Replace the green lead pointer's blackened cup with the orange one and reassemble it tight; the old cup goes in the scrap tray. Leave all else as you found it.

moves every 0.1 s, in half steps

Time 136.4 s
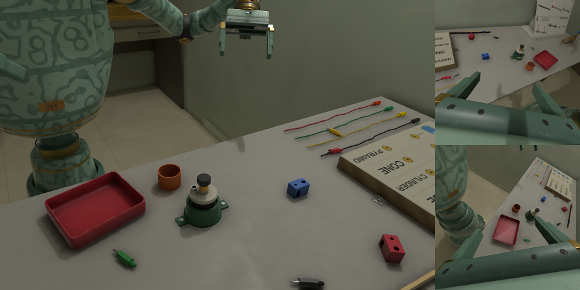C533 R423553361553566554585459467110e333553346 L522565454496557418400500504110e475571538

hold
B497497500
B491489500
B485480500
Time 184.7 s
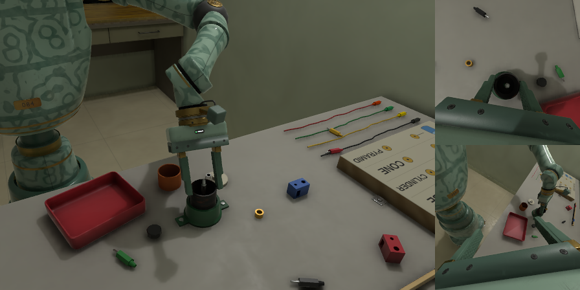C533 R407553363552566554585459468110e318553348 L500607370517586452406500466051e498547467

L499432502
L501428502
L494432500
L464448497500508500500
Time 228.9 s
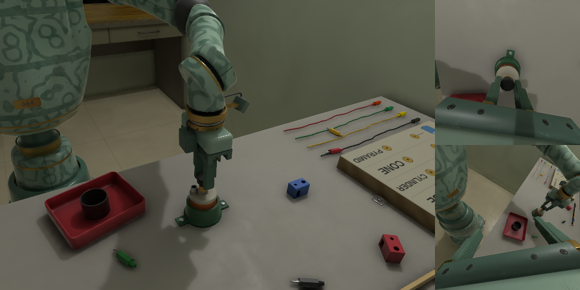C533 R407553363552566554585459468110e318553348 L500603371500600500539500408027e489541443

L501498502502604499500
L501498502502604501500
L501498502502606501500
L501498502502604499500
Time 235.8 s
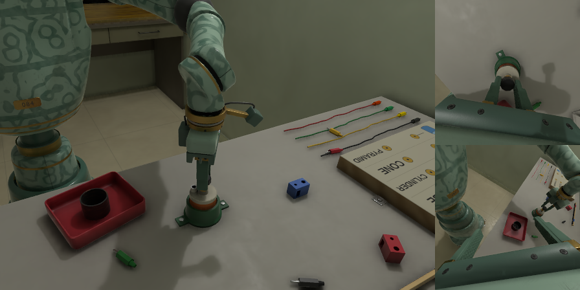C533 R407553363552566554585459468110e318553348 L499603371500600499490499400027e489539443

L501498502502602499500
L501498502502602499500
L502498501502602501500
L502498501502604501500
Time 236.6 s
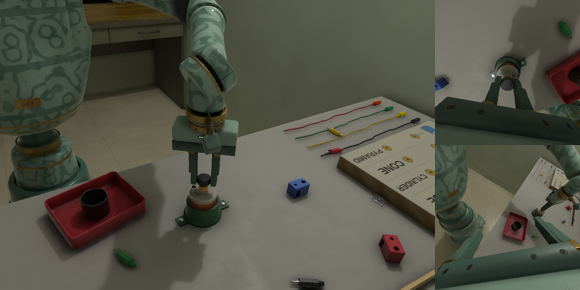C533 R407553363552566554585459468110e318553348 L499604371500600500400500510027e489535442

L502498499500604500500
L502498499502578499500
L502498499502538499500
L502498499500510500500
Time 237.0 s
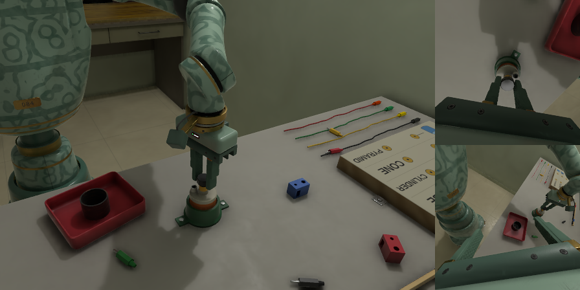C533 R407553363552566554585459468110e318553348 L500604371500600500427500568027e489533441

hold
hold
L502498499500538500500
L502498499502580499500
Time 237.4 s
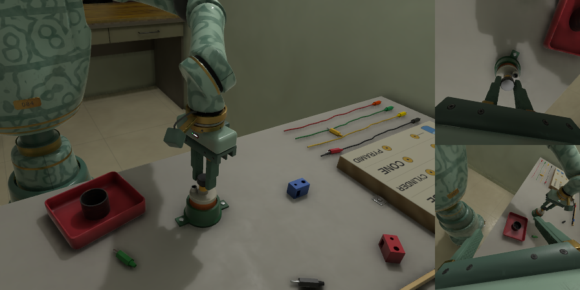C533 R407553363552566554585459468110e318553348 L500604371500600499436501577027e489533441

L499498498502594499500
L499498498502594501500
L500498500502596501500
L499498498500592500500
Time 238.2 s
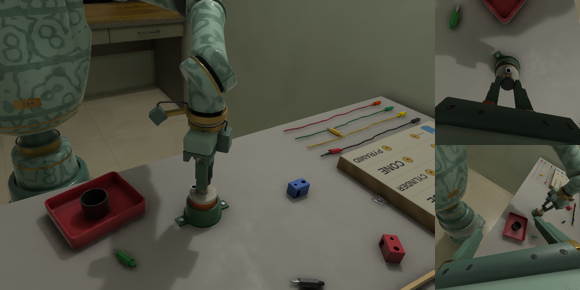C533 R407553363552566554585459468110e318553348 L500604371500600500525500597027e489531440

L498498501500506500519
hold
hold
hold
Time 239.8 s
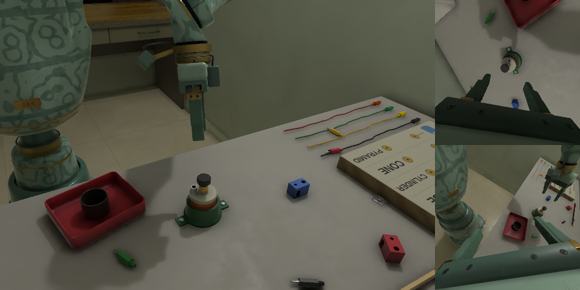C533 R407553363552566554585459468110e318553348 L496582380512594468500532595070e501524468

L499498502498498501500
hold
hold
hold
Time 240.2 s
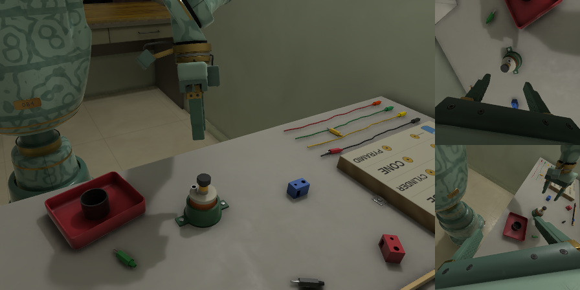C533 R407553363552566554585459468110e318553348 L496582380512594468499533595070e501524469

hold
hold
hold
hold
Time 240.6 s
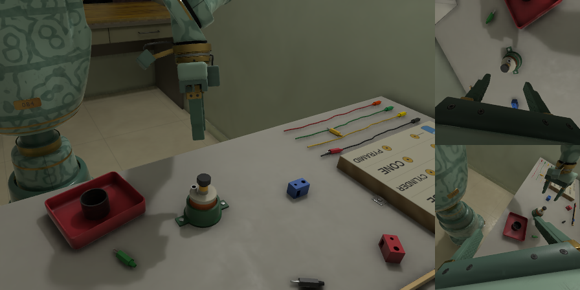C533 R407553363552566554585459468110e318553348 L496582380512594468499533595070e501524469

hold
hold
hold
hold
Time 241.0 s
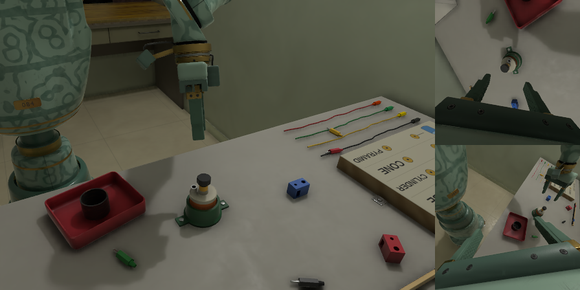C533 R407553363552566554585459468110e318553348 L496582380512594468499533595070e501524469

done
